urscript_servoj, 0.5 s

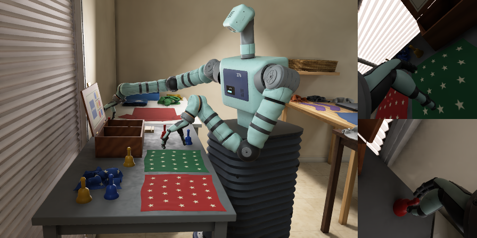R joints 37 66 -22 56 79 -55 24, 571 -603 67, 0 0 -100, 94 -33 0, 29, tips 13 19 104, 18 60 105, 4 60 105. L joints 26 -1 -40 118 31 -133 89, 405 -2 80, 0 0 -100, -100 0 0, 81, tips 13 10 103, 18 -89 104, 3 -89 105. Torso joints 216. Base. Camera 874 1062 478, -40 -88 -24, -91 41 3
servoj([0.6526, 1.1603, -0.3838, 0.9800, 1.3846, -0.9673, 0.4237]) # right
rq_move(164) # right
set_thumb([0.013, 0.019, 0.104]) # right
set_index([0.018, 0.060, 0.105]) # right
set_middle([0.004, 0.060, 0.105]) # right
servoj([0.4604, -0.0194, -0.7049, 2.0596, 0.5356, -2.3128, 1.5595]) # left
rq_move(0) # left
set_thumb([0.013, 0.010, 0.103]) # left
set_index([0.018, -0.089, 0.104]) # left
set_middle([0.003, -0.089, 0.105]) # left
set_torso([0.216])
set_base([0.000, 0.000, 0.0000])

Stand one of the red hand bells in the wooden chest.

rq_move(239) # right
set_thumb([0.014, 0.035, 0.103]) # right
set_index([0.018, 0.052, 0.106]) # right
set_middle([0.003, 0.051, 0.105]) # right
set_base([0.000, 0.000, 0.0001])
